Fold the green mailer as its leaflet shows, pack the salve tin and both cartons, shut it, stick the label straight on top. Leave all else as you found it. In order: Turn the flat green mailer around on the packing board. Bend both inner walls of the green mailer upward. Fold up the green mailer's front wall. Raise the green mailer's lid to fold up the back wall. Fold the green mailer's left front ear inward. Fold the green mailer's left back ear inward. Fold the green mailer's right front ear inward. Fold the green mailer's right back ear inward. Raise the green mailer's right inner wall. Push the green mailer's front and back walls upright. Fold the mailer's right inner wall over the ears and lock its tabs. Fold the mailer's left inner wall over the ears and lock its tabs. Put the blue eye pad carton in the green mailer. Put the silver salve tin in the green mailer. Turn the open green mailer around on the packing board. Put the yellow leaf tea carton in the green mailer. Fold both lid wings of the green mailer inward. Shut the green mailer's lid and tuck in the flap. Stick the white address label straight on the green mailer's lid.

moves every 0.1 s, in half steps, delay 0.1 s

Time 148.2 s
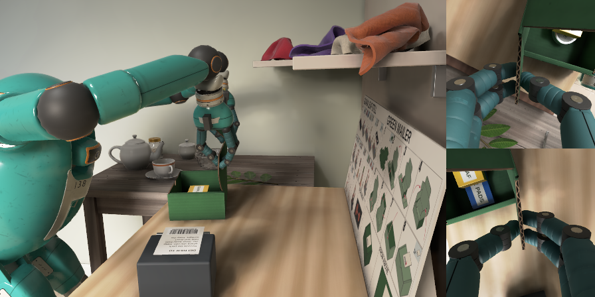C512 R495560474512596527593499464000t500493644i512506646m488507646e438521408 L498558543509596472404501474000t500506644i512492645m488492646e458527620

R485502522503582493500 L483502484497418494500e497480505
R490506530507582491500 L487504482495418491500e504482489
R495508533508580489500 L491506479492418487500
R499510535508578485500 L494508477490420485500
R505514536510576482500 L500512476489422483500
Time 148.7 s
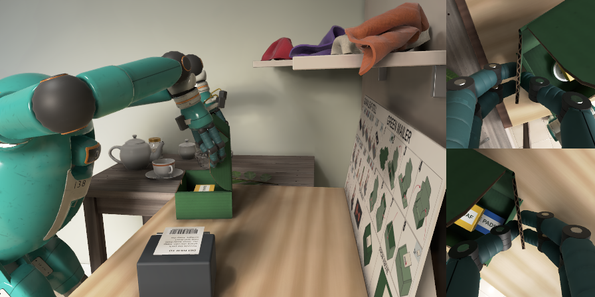C512 R492561479533593514550496413000t500493644i512506646m488508646e437518407 L495559540532593483442505419000t500506644i512491645m488492646e458524620

R509516535513570478500 L505514477487430480500
R511518531512560472500 L510516482486440474500
R516522526509540466500 L513522490487458466500
R519530519506522461500 L516528500490476461500
R522534511502508457500 L519534505496492458500
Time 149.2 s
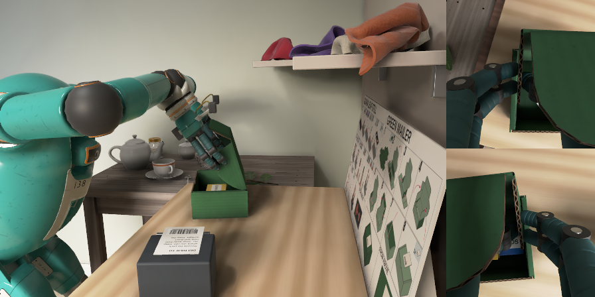C512 R496565487560580496493501400000t500493644i512506646m488507646e446521416 L497563535561579498499499400000t500506644i512491645m488492646e462526611

R521536507498498458500e505536505 L520534509500502458500
R517530506495494464500 L516530510501506465500
R511524504494494473500t500518490i500486493m500484492 L509524509502504473500
R506514501498498484500t500507497i500494498m500494498 L505514503502502486500
Rt500499500i500501500m500501500
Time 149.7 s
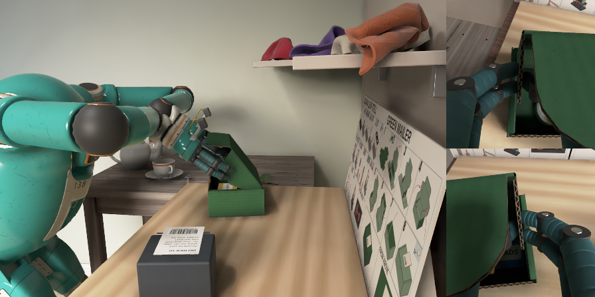C512 R500572489582557496495501400000t500493644i512506646m488507646e447530417 L501570537582557498498499400000t500506644i512492645m488492646e461534613

Rt500498500i500502500m500502500 L502502500
Rt500497500i500503500m500503500
Rt500496500i500504500m500503500
Rt500489500i500513500m500511500
Rt500486501i500515500m500517500
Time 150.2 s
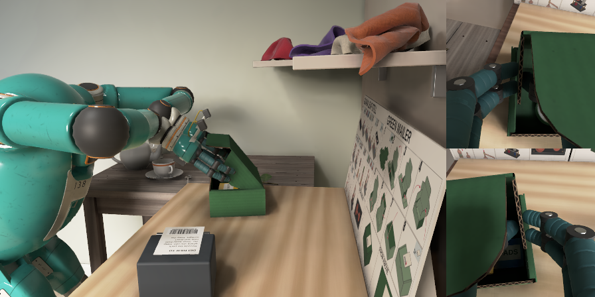C512 R500572489583556496494501400004t500489645i512510646m488512646e447531417 L501570537583556498497499400000t500506644i512491645m488492646e461534613

Rm500513500
Rt500493500m500506500
hold
Rt500498500
R500500500498498500500
R492500499488486500500
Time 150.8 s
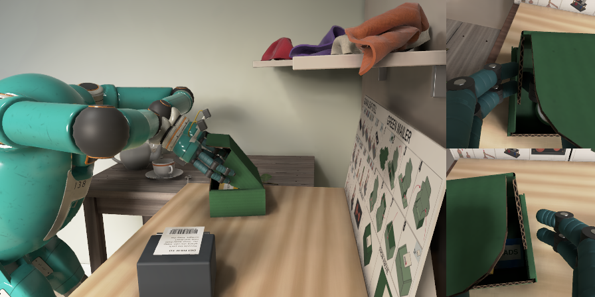C512 R500572489583556496494501400033t500474645i512525646m488526646e447531417 L501570537583556498497499400000t500506644i512492645m488492646e461534613

R482500499476472502500
R473500496464456501500
R469498493456444503500 Lt500480488m500521489
R470498486450436505500
R477498481449432510500e442440452
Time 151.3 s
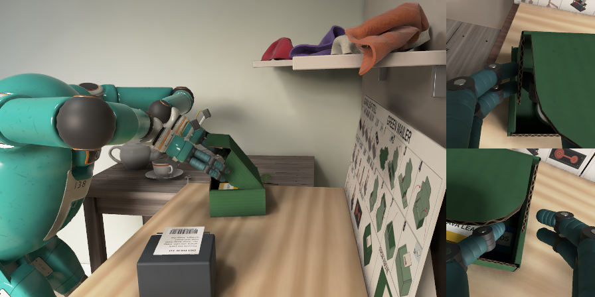C512 R495572489582557505520480404034t500474645i512525646m488525646e442525411 L501570537583556498497499400000t500506644i512492645m488492646e461534613

R486494472456436515500e436436453
R494484460464444519500t500496500i500504500m500503500e429440456
R503462455477456524500t500491500i500509500m500509500e432442464
R513440454490466526500
R520420469494470527500m500506500
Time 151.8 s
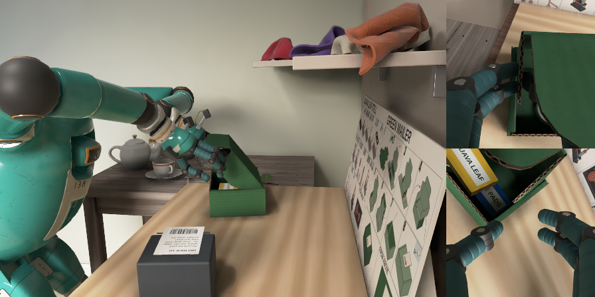C512 R491568480562574524572457446040t500470646i512528646m488528646e425510399 L501570537583556498497499400000t500506644i512492645m488492646e461534613

R523410494495470531500
R523410529495468533500
R523424559495466533500
R521452588495466531500
R522480608493466531500e597484611 Lt500481489m500520490
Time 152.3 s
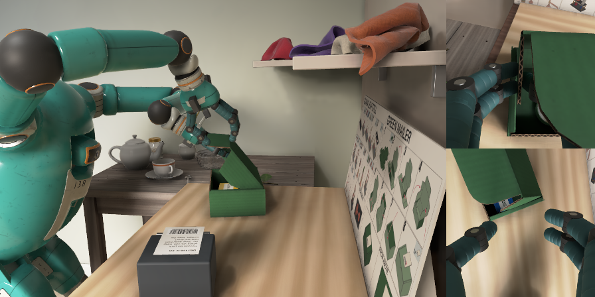C512 R496546482531589534594478472051t500465645i512534646m488534646e430501406 L501570537583556498498499400000t500506644i512492645m488492646e461534613

R519500612494472527500 Lt500490495i500507497m500510496
R516510609495478521500 Lt500501500i500500501m500500501
R512526583498486512500 Lt500501500i500498500m500498500
R505542550 L502502500500502498500t500502500i500497500m500497500
R501540520500500500500 L492502501512518498500t500503499i500496499m500497499
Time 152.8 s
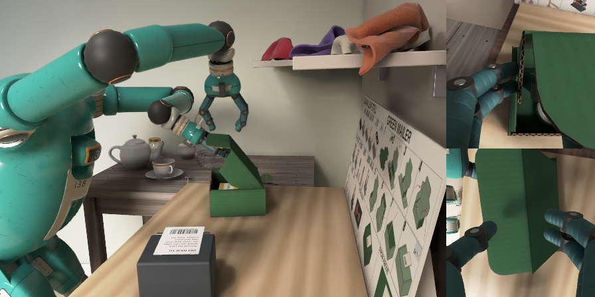C512 R500546510501594534600500496051t500465645i512534646m488534646e451500434 L501570537583556498498499400000t500508645i512490645m488490647e461534613

R499524506 L474500504532542499500t500511500i500490500m500492499
L467496509544558499500t500516501i500482501m500486500
R500504500 L468496513549564501500t500514501
L472498516551566502500i500494501m500492501e464440556
L477498520553568504500t500501501i500499501m500500501
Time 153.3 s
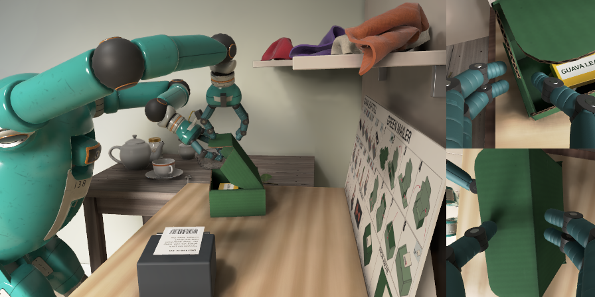C512 R500551513501594534600500497051t500465645i512534646m488534646e452503436 L496570538580558485466524409024t500520645i512477646m488480646e456527623

L497494533541554506500t500496500i500509500m500505500
L521490547521528503500i500511500
R500500500 L554494549501508510500t500495500i500505500m500506500
L585500538485498524500t500495500i500504500m500505500
L603504523473492536500t500497499m500503499
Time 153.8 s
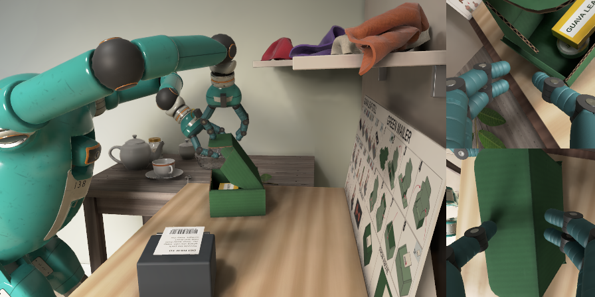C512 R500552513501594534600500496051t500465645i512534646m488534646e452503435 L497569548567569472431546444023t500521645i512481646m488480647e445516637

L604508509462490546500t500489496i500509497m500508497
L598512495459488553500t500497499i500502499m500503499e532530471
L589514487459488551500t500493497i500505498m500506498e546546455
Rt500499500 L582518478461490548500t500505503i500498502m500497502
L563524458459488553500i500498502
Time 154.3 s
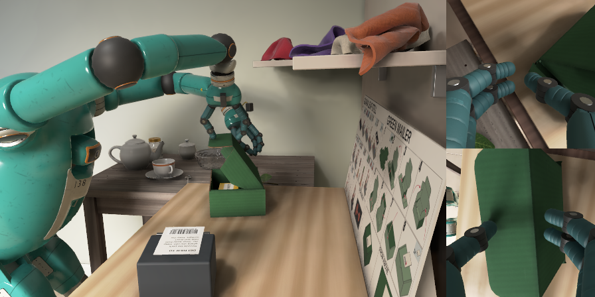C512 R500551513502594534600500496051t500465645i512534646m488534646e452503435 L523571549538579452428494431009t500512643i512486645m488487645e450521632

L541526433454486557500
L521528426457488553500
L510526432464490544500t500501500
L504520443478492528500
L499518454
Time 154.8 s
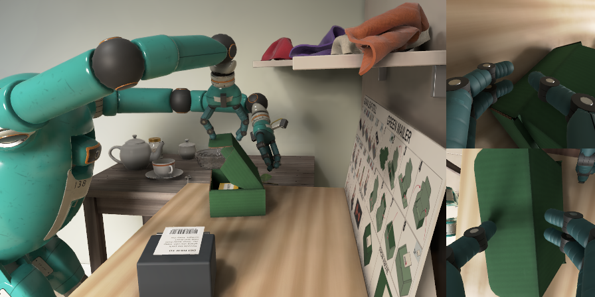C512 R500552513501594534600500496052t500464645i512534646m488534646e452503435 L533577532507566426451437439016t500517646i512484647m488484647e462537610

L500510470
hold
Rt500500501
L500500502500500500500
hold
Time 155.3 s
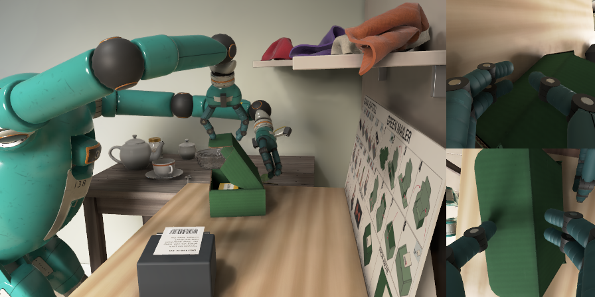C512 R500552513501594534600500496052t500464645i512534646m488534646e452503435 L533579525506564424455433441016t500517646i512484647m488484647e463539605

R502502500500498500500t500501500 L494506485500498500500
R504506499500496500500 L483514464500494500500
R504512499500494500500 L474516461500494500500
R502518498500494500500 L472510476500494500500
R496526499500496500500 L480504491
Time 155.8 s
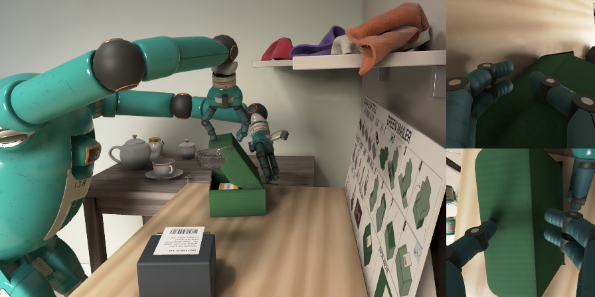C512 R501552513500594534600500498052t500465646i512534646m488534646e453504436 L530581520507564424457433440016t500517646i512484647m488484647e463540606

R490534500 L491502497
R496540501501500504500e504512497
R506542499499500510500t500500499
R514542500500500512500
R520544501500500512500
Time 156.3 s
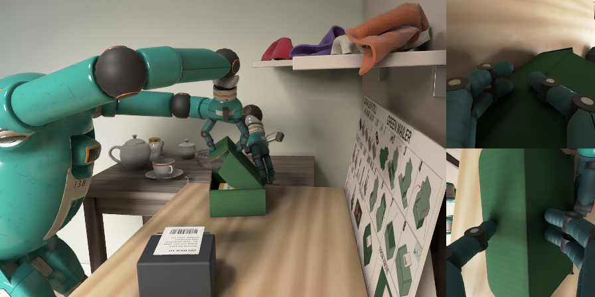C512 R500561512496594534600504501053t500463646i512534646m488535646e454507436 L527582518509564424458433439016t500517646i512484647m488484647e462540608

R514542500500500500500i500498500
R502540500499500480500t500509499i500496499m500494500
R491538497499502468500
R488536498499502466500i500497500
R488536498500500470500
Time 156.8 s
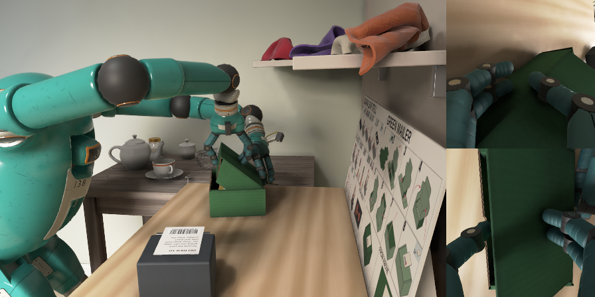C512 R502570513505594534600494501055t500462645i512531646m488537646e454511433 L527582518509564424458433439016t500517646i512484647m488484647e462540608

R490536499500500472500e486492476
R490526499501500492500
R490510500501502522500
R494506499500502540500
R498510498499500545500
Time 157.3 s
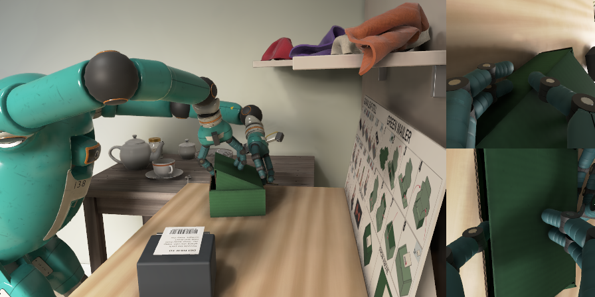C512 R499575512518592534598480501055t500463645i512531646m488540646e451509429 L527582518509564424458433439016t500517646i512484647m488484647e462540609

R500518498499500547500m500490500
R502524500501500546500t500508499m500488500
R502526500501500536500t500511498i500498499
Rt500507499m500490500
Rt500497501i500505501m500499501
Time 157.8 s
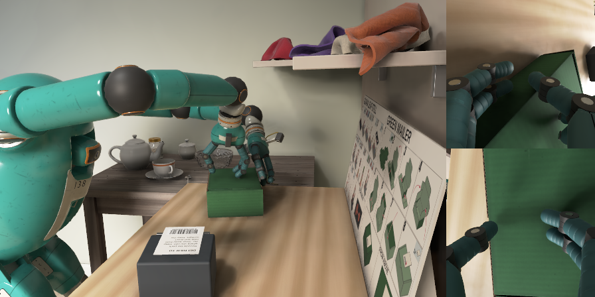C512 R498577512488593534599512501049t500466645i512530646m488537646e457516438 L526582518509564424458433439016t500517646i512484647m488484647e462540608

Ri500506501
Rt500500501i500500501m500499501 Lt500501500i500498500m500499500
R500496498t500511500i500489500m500490500 L506480501t500504500i500496500m500496500
R501488494m500489500 L510450500i500496500
R500480484501508504500t500504499i500497499m500497499 L500430510503494508500
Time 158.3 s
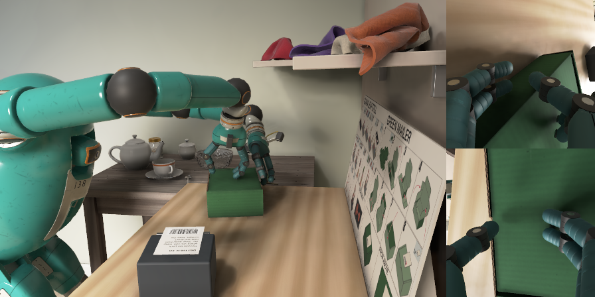C512 R498577512484593534599517501043t500469646i512529647m488531646e457516438 L527581518509564424458433439018t500518646i512483647m488483647e462539608

R496478472501518508500t500513496i500490497m500490498 L482428527507488517500
R491478467500536514500t500502500i500498500m500497500 L458446543510484525500e484438545
R489478465502560524500t500507498i500494499m500494499e475478455 L439474554513480530500
R490482463502572528500t500496502i500502501m500502501 L439492554513478534500
R492488461502576530500t500502500i500498500m500498500 L452496542513478534500
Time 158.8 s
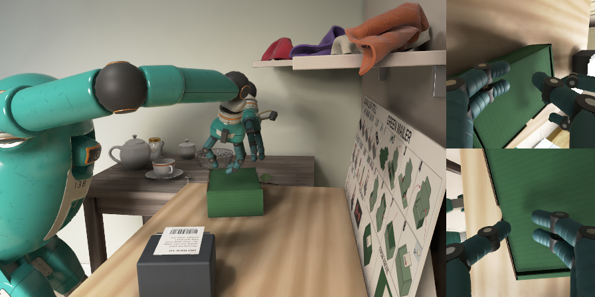C512 R497572506484591538595525481022t500481644i512520646m488521646e453513430 L521566525507570428474432431024t500521646i512480647m488480647e459525617

R494494458502576530500t500497502i500502501m500501501 L469498525510484527500
R496494458502576530500t500498501 L486500512506492515500
R496496458502576530500e463482455 Le502498498
R495498456502576530500e461482457 L500500502500500502500
R497500452504576526500e452482453 L500500500
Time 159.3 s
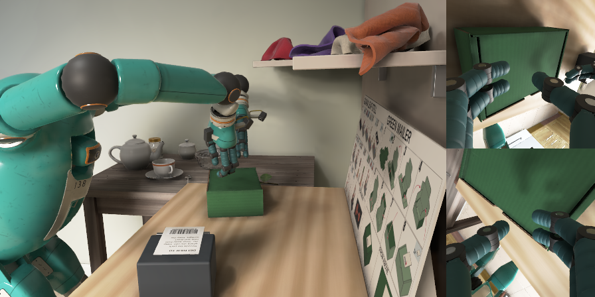C512 R495569494492586550543548424024t500479645i512520646m488521646e444509417 L512566533500577436500436423024t500521646i512480647m488480647e456521622

R495504450505576519500e446484449
R492510449507578509500e438482449
R492514447508580499500
R489514453507574493500
R490512459507564493500e445478472
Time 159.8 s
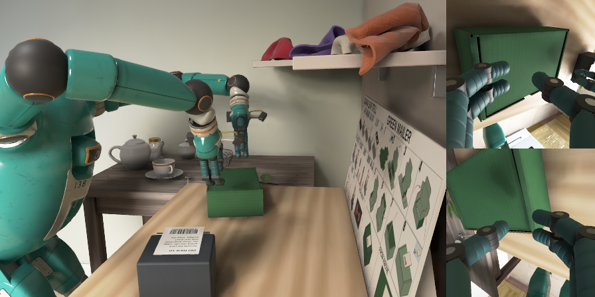C512 R494571481520583552475555420025t500478645i512520646m488521646e428504403 L512565533500576436500436424024t500521646i512480647m488480647e456521622

R490510463507558495500
R490508463505556495500
R490506463505556495500
R490504461507558495500e474502488
R490504457507564495500
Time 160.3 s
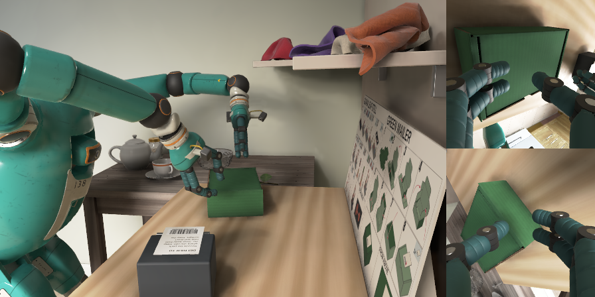C512 R491573470550579537441562448025t500478645i512521646m488521646e415501397 L512566533500576436500436424024t500521646i512480647m488480647e456521622

R487502455507568493500
R487502451507574491500
R486504449505580491500
R484504450501582492500e548492525
R483504452497582492500e567486541
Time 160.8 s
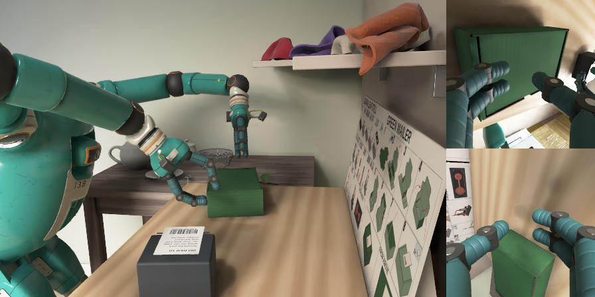C512 R488574456568573501427568496025t500478645i512521646m488521646e414504395 L512565533500577436500436423024t500521646i512480647m488480647e457521622

R483504454493582491500e581494553
R483506456493582491500e582498559
R484506458493582493500e576500563
R484506462491584493500
R487508468491584493500
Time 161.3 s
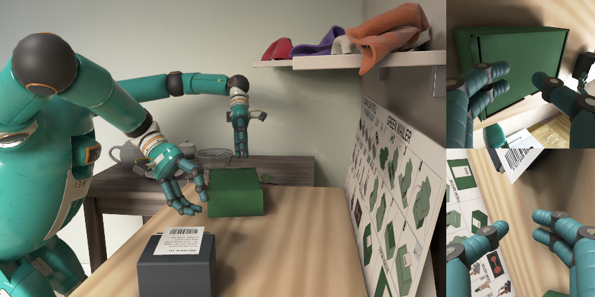C512 R483575442554566448449575542025t500478645i512521646m488521646e433502409 L512566533500577436500436423024t500521646i512480647m488480647e456521622

R490510473493582495500e554500567
R493510479493580493500e548480578
R496508484491580491500e541482573
R497506490493558495500e527498546
Re509498517
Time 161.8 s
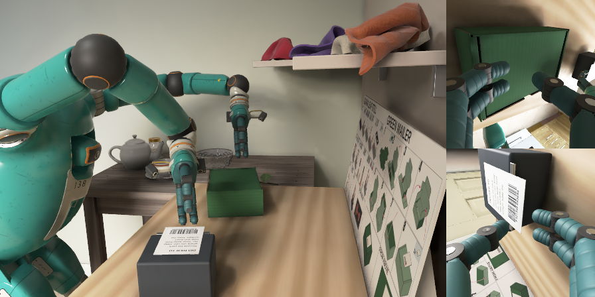C512 R480577435511559420490581558025t500478645i512521646m488521646e448502427 L512566533500577436500436423024t500521646i512480647m488480647e456521622

R500502498500504500500
hold
hold
hold
R499514480
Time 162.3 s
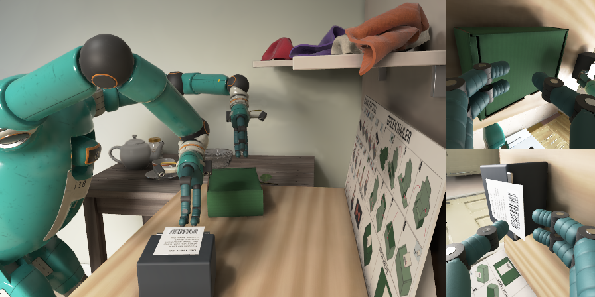C512 R479577434497557418502582557025t500478645i512521646m488521646e449502429 L512565533500576436500436424024t500521646i512480647m488480647e457521622

R498526460
R497520454500502500500
R498506460t500504500i500496500m500497500
R498500476t500505500m500496500
R501496494i500495500m500496500
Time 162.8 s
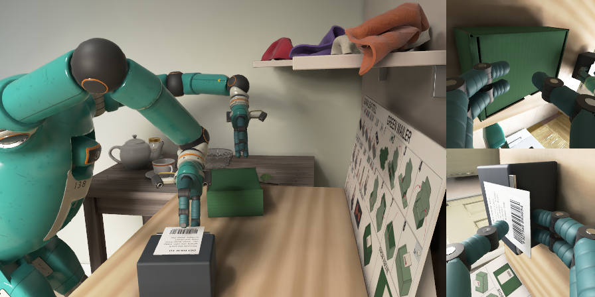C512 R479581426496557418503582557025t500478645i512520646m488521646e446503424 L512566533500576436500436424024t500521646i512480647m488480647e457521622

R502494502t500501500i500499500m500501500
R501494504t500503499i500497499m500498499
Rt500501500i500499500m500498500
Rt500502500i500498500m500498500
R500500502t500502501i500498501m500499501
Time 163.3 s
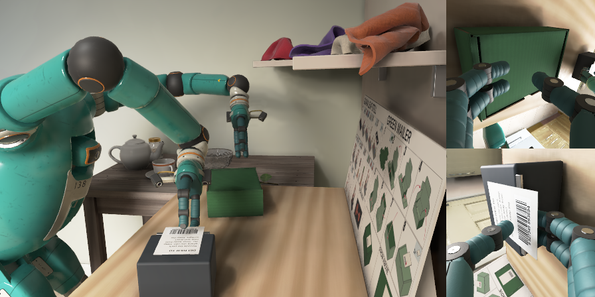C512 R479580425496557418503582557014t500484645i512515646m488517646e446503423 L512566533500576436500436424024t500521646i512480647m488480647e457521622

Rt500504500i500496500m500496500
Rt500505500i500495500m500496500
Rt500505500i500495500m500495500
Rt500505500i500495500m500496500
Rt500505500i500495500m500496500
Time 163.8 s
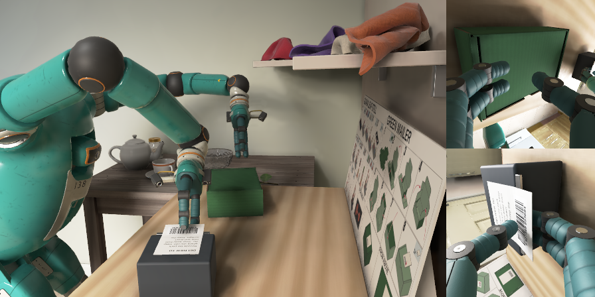C512 R479580425496557418503582557006t500488645i512511646m488513646e446503423 L512566533500576436500436424024t500521646i512480647m488480647e457521622

Rt500504500i500495500m500495500
Rt500499500i500500499m500495500
Rt500500499i500500499m500495500
Rt500504498i500496498m500499499
Rt500508497i500494498m500498498
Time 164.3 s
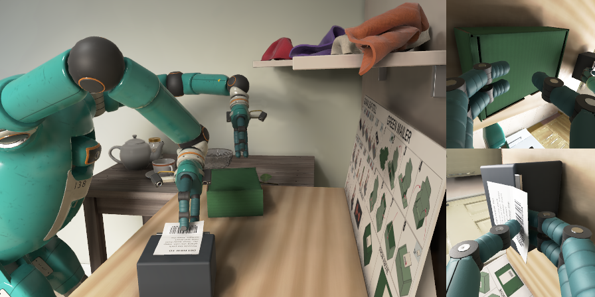C512 R479580425496557418503582557000t500491646i512508646m488507647e446503424 L512566533500576436500436424024t500521646i512480647m488480647e457521622

R500500498t500511495i500492497m500496497
Rt500510496m500495498
Rm500495498
hold
Ri500492497
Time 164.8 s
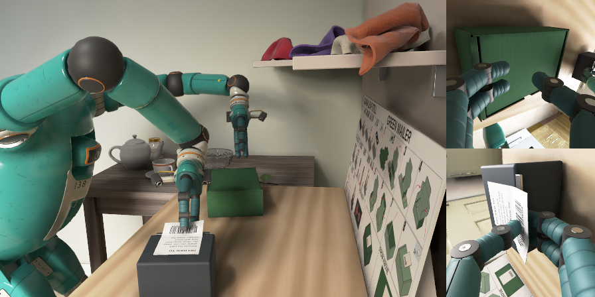C512 R479579425496557418503582557000t500493645i512507646m488507646e446503423 L512566533500576436500436424024t500521646i512480647m488480647e457521622

hold
R500496498504500499500
R500476490522500499500
R499454480542498498500
R499436468550498497500
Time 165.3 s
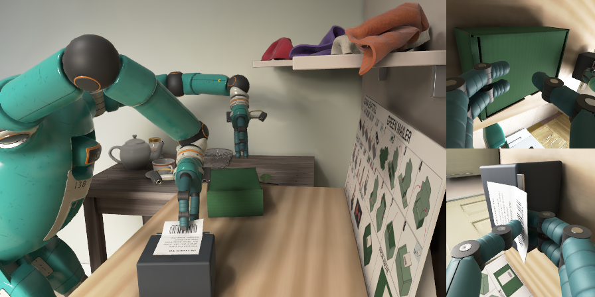C512 R479578425496563422503578563000t500495645i512509647m488510647e443501420 L512566533500576436500436424024t500521646i512480647m488480647e457521622

R499428464550500497500m500491496
R498426462550500497500
R498432462548498499500i500493498m500493497e415496446
R499438466536498499500i500494498e438496467
R501450482520494499500
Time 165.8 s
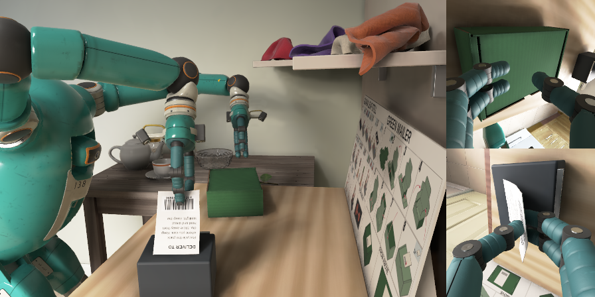C512 R478561416498591459504541591000t500496644i512508647m488510647e417497400 L512566533500576436500436424024t500521646i512480647m488480647e456521622

R508470529506476501500
R519488576498458498500
R523498602494450499500
R524498608492450499500e546476540
R524498610493450497500e547474546
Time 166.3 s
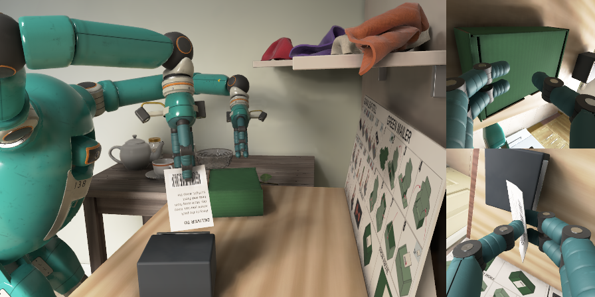C512 R482554427508594467479534592000t500496644i512508648m488510647e418494401 L512566533500576436500436424024t500521646i512480647m488480647e456521622

R524498610491450495500e548478547
R524500608489450492500e548480551
R524500608488452490500e546482554
R524500608488452488500t500507496e545484558
R524500608488452488500e541486561
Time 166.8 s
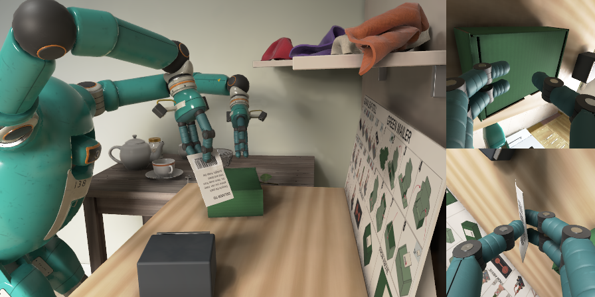C512 R489553457529589466443545569000t500496644i512508648m488510647e431488415 L512565533500576436500436424024t500521646i512480647m488480647e456521622

R524498608490452485500e537488561
R524498606490452485500e535492557
R524500606491452483500e530494552
R522506604495452482500e527502548
R519514598495450482500e526510541
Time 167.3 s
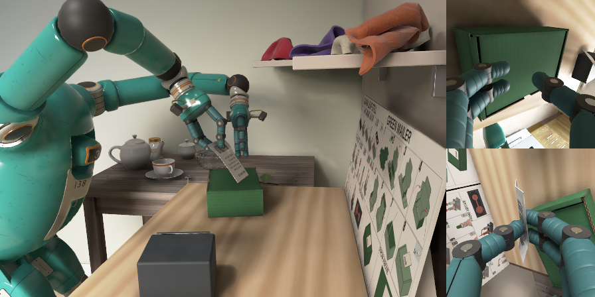C512 R497553486554581477426559533000t500497644i512508648m488510647e442485432 L512565533500576436500436424024t500521646i512480647m488480647e456521622

R515522587495452482500e523512533
R508528570498462484500
R503528550498472488500
R502518526499484494500
hold
